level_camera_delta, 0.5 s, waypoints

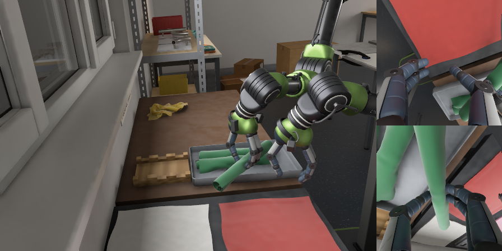R 130 487 855, 1 99 -14, 70 -11 -71, 25, tips 0 -24 146, 12 18 148, -12 19 148. L 234 468 741, -1 100 -1, -90 0 43, 40, tips 0 29 145, 12 -28 146, -12 -28 147. Base. Camera 1370, -3 39 92, 100 7 0

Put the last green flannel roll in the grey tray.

R500500500500499501486t500518494i500486495m500484495 L500500500500501500501t500500499i500500500m500499499 B500537500
